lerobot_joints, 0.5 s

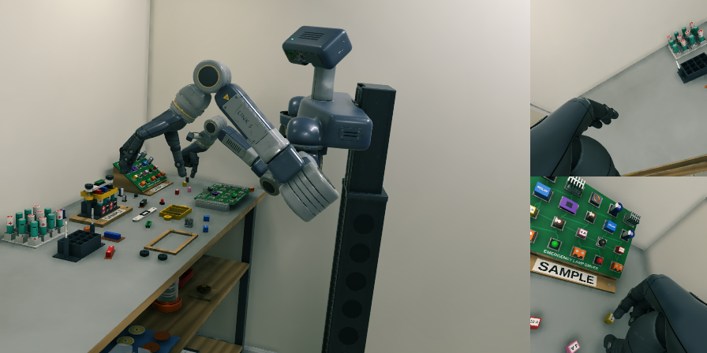R joints 71 47 -43 88 25 -86 15, 478 -533 61, -1 1 -100, 81 -59 -1, 11, tips 15 28 124, 15 66 125, 6 42 73, -10 40 65, -21 39 59. L joints 90 96 -46 95 96 -97 9, 395 427 330, 0 0 -100, -100 0 0, 96, tips 15 12 123, 21 -106 124, 4 -106 125, -13 -107 122, -28 -104 102. Torso joints 516. Base. Camera 133 1589 650, 2 -97 -26, -100 -5 9
{"right_j1.pos": 70.6, "right_j2.pos": 47.4, "right_j3.pos": -42.9, "right_j4.pos": 87.7, "right_j5.pos": 25.4, "right_j6.pos": -85.9, "right_j7.pos": 15.3, "right_grip.pos": 12, "right_thumb_x.pos": 14.6, "right_thumb_y.pos": 27.9, "right_thumb_z.pos": 124.2, "right_index_x.pos": 15.4, "right_index_y.pos": 65.9, "right_index_z.pos": 125.3, "right_middle_x.pos": 6.0, "right_middle_y.pos": 42.3, "right_middle_z.pos": 72.5, "right_ring_x.pos": -10.0, "right_ring_y.pos": 40.2, "right_ring_z.pos": 64.9, "right_little_x.pos": -21.5, "right_little_y.pos": 38.9, "right_little_z.pos": 59.5, "left_j1.pos": 89.9, "left_j2.pos": 96.3, "left_j3.pos": -45.7, "left_j4.pos": 94.6, "left_j5.pos": 95.6, "left_j6.pos": -96.7, "left_j7.pos": 9.2, "left_grip.pos": 100, "left_thumb_x.pos": 15.1, "left_thumb_y.pos": 12.0, "left_thumb_z.pos": 123.1, "left_index_x.pos": 21.1, "left_index_y.pos": -105.7, "left_index_z.pos": 124.2, "left_middle_x.pos": 4.0, "left_middle_y.pos": -106.2, "left_middle_z.pos": 125.3, "left_ring_x.pos": -12.5, "left_ring_y.pos": -106.9, "left_ring_z.pos": 121.5, "left_little_x.pos": -28.1, "left_little_y.pos": -104.4, "left_little_z.pos": 102.2, "t1.pos": 516.4, "forward.pos": 0.0, "left.pos": 0.0, "turn_left.pos": 0.0}

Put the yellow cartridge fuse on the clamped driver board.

{"right_j1.pos": 68.5, "right_j2.pos": 47.9, "right_j3.pos": -42.9, "right_j4.pos": 79.6, "right_j5.pos": 23.1, "right_j6.pos": -79.0, "right_j7.pos": 16.0, "right_grip.pos": 12, "right_thumb_x.pos": 14.6, "right_thumb_y.pos": 28.4, "right_thumb_z.pos": 123.4, "right_index_x.pos": 15.3, "right_index_y.pos": 65.6, "right_index_z.pos": 125.3, "right_middle_x.pos": 6.0, "right_middle_y.pos": 43.5, "right_middle_z.pos": 73.7, "right_ring_x.pos": -10.1, "right_ring_y.pos": 40.2, "right_ring_z.pos": 66.3, "right_little_x.pos": -20.7, "right_little_y.pos": 38.8, "right_little_z.pos": 59.6, "left_j1.pos": 89.9, "left_j2.pos": 96.2, "left_j3.pos": -45.7, "left_j4.pos": 94.7, "left_j5.pos": 95.6, "left_j6.pos": -96.7, "left_j7.pos": 9.2, "left_grip.pos": 100, "left_thumb_x.pos": 15.1, "left_thumb_y.pos": 12.0, "left_thumb_z.pos": 123.1, "left_index_x.pos": 21.1, "left_index_y.pos": -105.7, "left_index_z.pos": 124.2, "left_middle_x.pos": 4.0, "left_middle_y.pos": -106.2, "left_middle_z.pos": 125.3, "left_ring_x.pos": -12.5, "left_ring_y.pos": -106.9, "left_ring_z.pos": 121.5, "left_little_x.pos": -28.1, "left_little_y.pos": -104.4, "left_little_z.pos": 102.2, "t1.pos": 517.0, "forward.pos": 0.1, "left.pos": 0.1, "turn_left.pos": 0.0}
